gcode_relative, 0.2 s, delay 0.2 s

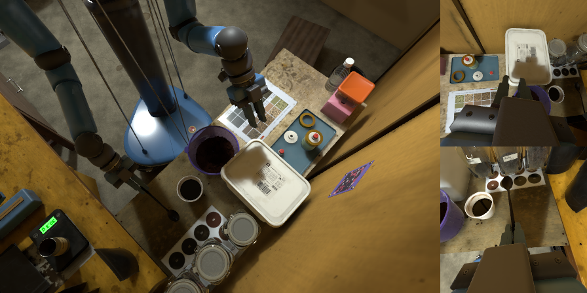R 506 -68 106, 59 40 -70, 57 -82 0, 8. L 453 331 305, 61 19 -77, 30 -95 0, 22. Base. Camera 719 146 952, -32 9 -94, 28 96 0

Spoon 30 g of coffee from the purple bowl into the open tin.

T1 G91 G1 X0.2 Y0.1 Z-6.7 A0.0 B0.0 C0.0 S0.0
T2 G91 G1 X-0.9 Y0.3 Z-6.4
